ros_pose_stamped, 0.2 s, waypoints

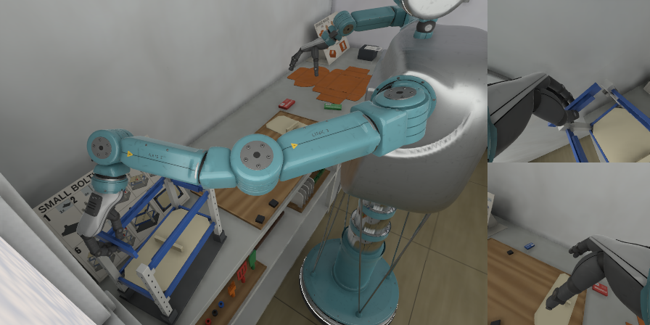R 412 -301 354, 8 39 -92, 99 -15 2, 96, tips 15 -12 123, 21 106 124, 4 106 125. L 517 642 322, -4 -7 -100, 2 -100 7, 10, tips 14 -33 124, 21 -58 124, 5 -59 125. Base. Camera 69 797 835, 40 -65 -65, -88 -48 -6
right_pose: {position: {x: 0.4117, y: -0.3012, z: 0.3537}, orientation: {x: -0.742, y: -0.639, z: -0.160, w: 0.126}}
right_gripper: {position: 0.0960}
right_thumb: {thumb_x: 0.0151, thumb_y: -0.0120, thumb_z: 0.1231}
right_index: {index_x: 0.0212, index_y: 0.1056, index_z: 0.1243}
right_middle: {middle_x: 0.0041, middle_y: 0.1063, middle_z: 0.1253}
left_pose: {position: {x: 0.5167, y: 0.6420, z: 0.3220}, orientation: {x: 0.999, y: 0.012, z: -0.020, w: 0.037}}
left_gripper: {position: 0.0105}
left_thumb: {thumb_x: 0.0143, thumb_y: -0.0331, thumb_z: 0.1243}
left_index: {index_x: 0.0214, index_y: -0.0584, index_z: 0.1245}
left_middle: {middle_x: 0.0048, middle_y: -0.0587, middle_z: 0.1249}
base: {forward: 0.0000, left: 0.0000, turn_left: 0.000}

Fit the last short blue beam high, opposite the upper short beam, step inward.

right_pose: {position: {x: 0.4115, y: -0.3011, z: 0.3538}, orientation: {x: -0.742, y: -0.639, z: -0.160, w: 0.126}}
right_thumb: {thumb_x: 0.0150, thumb_y: -0.0120, thumb_z: 0.1231}
left_pose: {position: {x: 0.5213, y: 0.6517, z: 0.3090}, orientation: {x: 0.999, y: 0.024, z: -0.006, w: 0.035}}
left_gripper: {position: 0.0000}
left_thumb: {thumb_x: 0.0141, thumb_y: -0.0442, thumb_z: 0.1208}
left_index: {index_x: 0.0210, index_y: -0.0525, index_z: 0.1224}
left_middle: {middle_x: 0.0049, middle_y: -0.0535, middle_z: 0.1227}
